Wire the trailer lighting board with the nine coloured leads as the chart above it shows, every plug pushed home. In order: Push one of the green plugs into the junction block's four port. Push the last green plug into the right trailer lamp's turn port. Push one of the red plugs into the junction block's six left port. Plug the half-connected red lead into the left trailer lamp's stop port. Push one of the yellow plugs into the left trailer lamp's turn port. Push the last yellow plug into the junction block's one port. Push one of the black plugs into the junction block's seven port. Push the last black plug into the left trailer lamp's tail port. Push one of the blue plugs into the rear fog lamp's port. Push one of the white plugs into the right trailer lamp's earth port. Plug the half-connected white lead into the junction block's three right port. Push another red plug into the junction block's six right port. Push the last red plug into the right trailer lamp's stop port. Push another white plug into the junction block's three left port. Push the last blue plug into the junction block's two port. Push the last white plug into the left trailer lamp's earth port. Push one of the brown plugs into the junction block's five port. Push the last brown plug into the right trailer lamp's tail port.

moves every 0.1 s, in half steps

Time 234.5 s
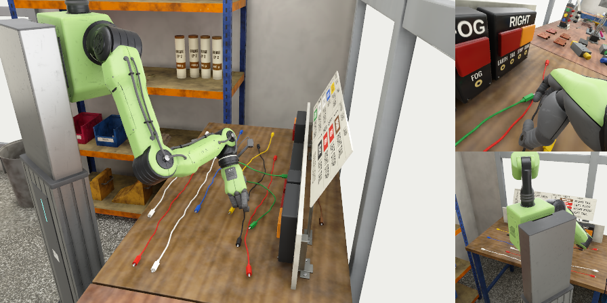C526 R514663490534594500498501400022t517521607i516573608m506544574r490540566e452611460

R483498511504500499500
hold
hold
hold
hold
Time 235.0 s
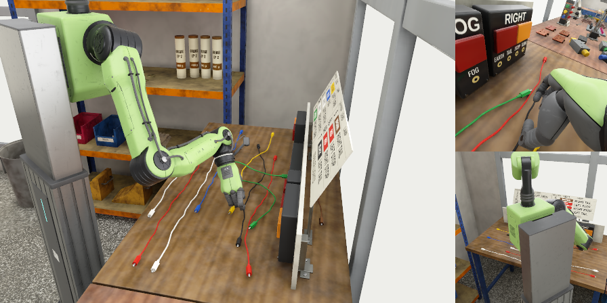C526 R512663491534594502498503400022t517521606i516573608m506544574r490540566e451611459

B499500500
B490500500
B475500501
B460500506
